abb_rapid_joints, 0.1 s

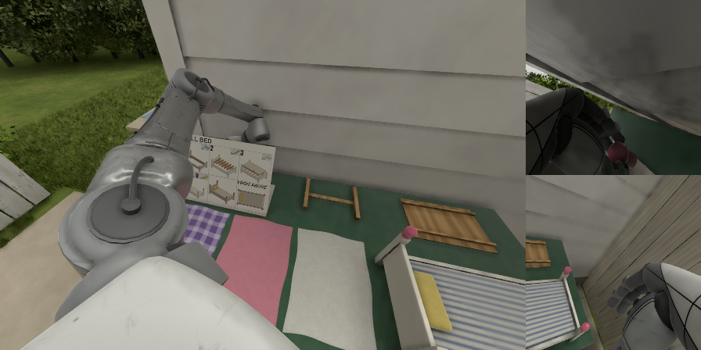R joints 122 118 -100 112 -92 78 -143, 460 -500 479, 0 0 -100, 94 -35 0, 59, tips 12 13 134, 25 89 136, 7 89 136, -11 89 131. L joints 76 68 -111 61 -108 81 -82, 547 651 114, -37 14 -92, -3 -99 -13, 20, tips 15 -30 134, 26 -66 135, 7 -67 135, -11 -61 131. Torso joints 751. Base. Head 42 44. Camera 116 55 693, 53 48 -70, 67 -74 0
T_ROB_R: MoveAbsJ [121.6,118.4,-99.6,111.7,-92.4,78.0,-143.0], vmax, fine, tool0;
T_ROB_R: g_MoveTo 59.1;
T_ROB_R: Set_thumb [12.5,13.4,133.9];
T_ROB_R: Set_index [25.2,88.6,135.7];
T_ROB_R: Set_middle [6.6,88.6,135.8];
T_ROB_R: Set_ring [-11.0,89.3,130.9];
T_ROB_L: MoveAbsJ [75.5,68.5,-110.7,61.3,-107.9,81.2,-81.7], vmax, fine, tool0;
T_ROB_L: g_MoveTo 20.1;
T_ROB_L: Set_thumb [15.2,-30.4,134.1];
T_ROB_L: Set_index [26.0,-66.3,135.1];
T_ROB_L: Set_middle [7.0,-67.1,135.2];
T_ROB_L: Set_ring [-11.0,-60.7,131.5];
Set_torso [750.8];
Set_base [0.0,0.0,0.0];
Set_head [42.1,44.1];

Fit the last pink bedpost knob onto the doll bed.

T_ROB_R: g_MoveTo 59.3;
T_ROB_R: Set_thumb [12.8,13.2,133.9];
T_ROB_R: Set_index [25.2,88.8,135.7];
T_ROB_R: Set_middle [6.7,88.7,135.8];
T_ROB_L: MoveAbsJ [77.6,70.9,-110.7,64.3,-108.2,82.2,-82.1], vmax, fine, tool0;
T_ROB_L: g_MoveTo 5.5;
T_ROB_L: Set_thumb [18.2,-55.4,126.0];
T_ROB_L: Set_index [23.2,-51.1,129.4];
T_ROB_L: Set_middle [6.0,-58.1,132.2];
T_ROB_L: Set_ring [-11.0,-61.5,131.5];
